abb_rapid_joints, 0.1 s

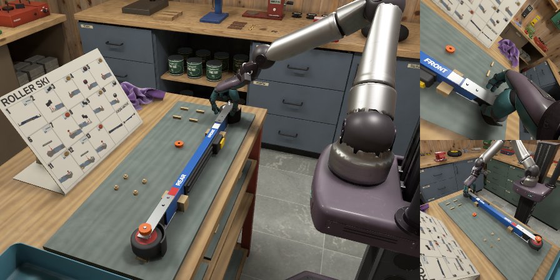R joints 88 50 63 106 -47 21 -7, 487 -262 76, 2 2 -100, 100 0 2, 40, tips 15 19 124, 23 74 125, 6 73 125, -10 41 58, -22 40 54. Torso joints 679. Base. Camera 176 784 676, 27 -79 -55, -94 -33 1
MoveAbsJ [88.0,49.7,63.1,106.4,-46.5,21.2,-6.7], vmax, fine, tool0;
g_MoveTo 40.1;
Set_thumb [15.2,18.6,124.1];
Set_index [23.5,74.1,125.3];
Set_middle [5.7,73.3,125.0];
Set_ring [-9.7,40.8,58.0];
Set_little [-22.0,40.2,53.8];
Set_torso [679.0];
Set_base [0.0,0.0,0.0];

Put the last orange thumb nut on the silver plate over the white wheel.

MoveAbsJ [88.0,49.6,63.2,106.3,-46.5,21.3,-6.7], vmax, fine, tool0;
g_MoveTo 38.4;
Set_thumb [15.2,20.0,124.1];
Set_index [23.3,74.6,125.1];
Set_middle [5.7,73.2,125.1];
Set_ring [-9.7,40.6,63.0];
Set_little [-21.0,39.3,58.1];
